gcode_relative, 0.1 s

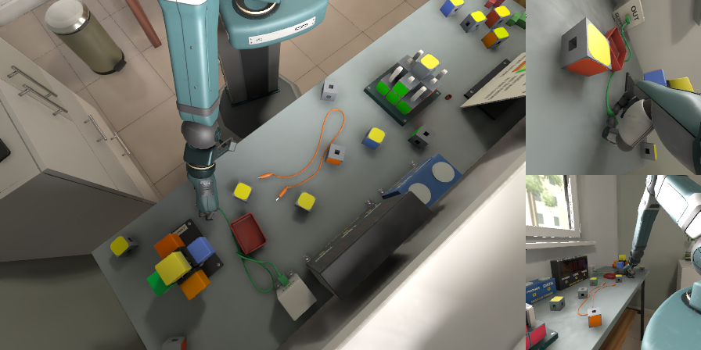R 542 -335 -1, -3 -42 -91, 100 -8 0, 1, tips 18 34 106, 18 57 107, 7 43 68. Camera 686 -197 639, -25 7 -97, 34 94 -2

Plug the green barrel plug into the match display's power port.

G91 G1 X-0.5 Y-1.7 Z0.5 A-3.0 B0.0 C2.4 S0.0
